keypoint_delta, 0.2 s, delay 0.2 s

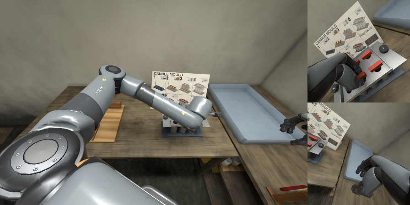R 499 346 180, 1 100 -2, 33 1 94, 34, tips 17 22 123, 26 72 125, 6 72 124, -13 40 66. L 189 492 355, -2 100 -9, -1 -9 -100, 8, tips 16 -33 124, 24 -57 124, 6 -57 124, -13 -42 57. Base. Head 27 45. Camera 641, 0 70 71, 100 0 0

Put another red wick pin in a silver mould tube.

R500500500498500495501500504t500499500i500500500r500499500 L501499498500501509500500493t501491498i500505498m500504498r500501501 B500500500
